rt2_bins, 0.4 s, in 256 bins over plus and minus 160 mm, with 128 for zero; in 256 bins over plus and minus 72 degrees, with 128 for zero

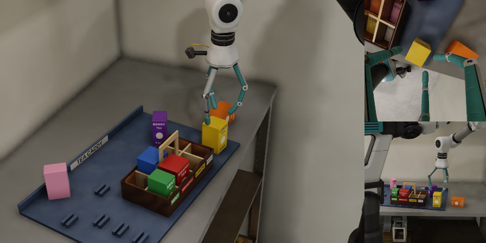R 243 -510 121, 0 1 -100, -63 -78 0, 65, tips 0 -63 200, 23 14 199, -23 14 199. Base. Camera 445 659 869, -7 -83 -55, -100 9 0

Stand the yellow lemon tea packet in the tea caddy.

0 128 129 123 128 128 128 161 128 128 128 128 128 128 128 128 128 128 128 128
